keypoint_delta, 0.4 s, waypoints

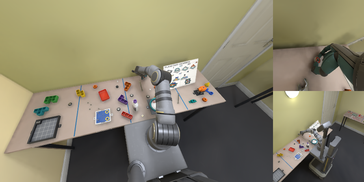R 81 715 658, 0 100 0, 68 0 73, 8, tips 15 24 90, 15 53 92, 6 37 55. Base. Camera 715, 0 82 57, 100 0 0

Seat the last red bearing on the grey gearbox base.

R503470460508501502490501496t500504498i501494497m500501498 B500500500
